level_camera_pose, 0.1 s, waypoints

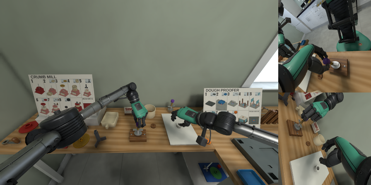R 219 423 352, 0 93 38, -68 -28 68, 29, tips 15 25 124, 24 69 125, 7 69 126, -9 40 66, -21 39 59. L -6 463 370, 1 100 0, -56 1 83, 23, tips 16 -28 124, 24 -67 125, 6 -66 125, -10 -43 56, -22 -42 50. Base. Camera 596, 0 54 84, 100 0 0
R555606338500593538432472568029t500500500i500500500m500500500r500500500l500500500 L499616343501600500444501583023t500500500i500500500m500500500r500500500l500500500 B500500500

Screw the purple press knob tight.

Rt500499500i500499500m500501500r500501500l501500499 L498616343500600500447500585029t500503500i500496500m500497500r500501500l501501500
